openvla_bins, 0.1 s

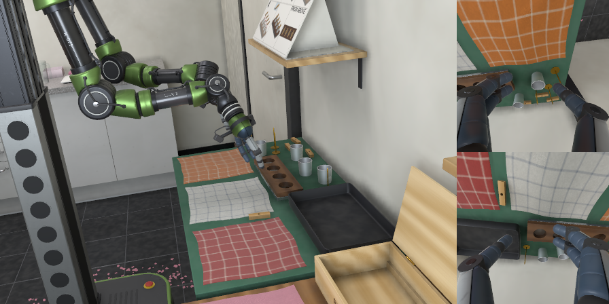R 79 23 1413, 39 84 38, -34 -26 91, 65, tips 0 -42 146, 12 41 146, -12 41 146. L 14 -105 1751, 39 83 40, 2 -44 90, 65, tips 0 42 145, 12 -40 146, -12 -41 146. Base. Camera 695, -10 -92 -37

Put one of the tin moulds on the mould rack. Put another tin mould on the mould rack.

127 128 128 126 123 127 133 128 128 128 128 128 128 128 128 128 128 127 128 131 133 131 132 128 128 128 128 128 128 128 128 128 128 128 128
